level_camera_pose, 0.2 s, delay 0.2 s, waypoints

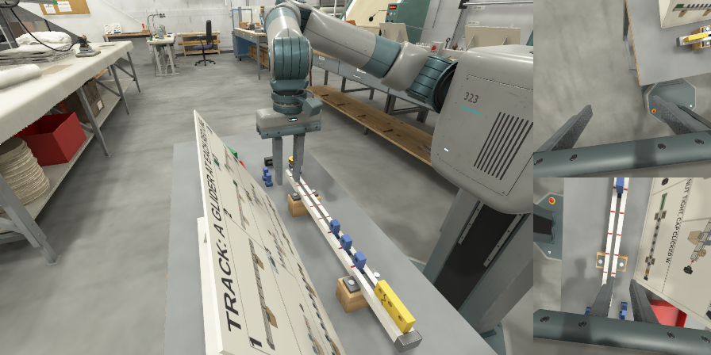R 40 333 505, 0 100 0, -96 0 -28, 32. L 355 177 -31, 0 100 0, -23 0 97, 128. Base. Camera 416, -2 55 83, 100 3 0
R510583376500600500404500472032 L589544242500600500477500597128 B500500500

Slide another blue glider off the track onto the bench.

R522583351500600501404501472032
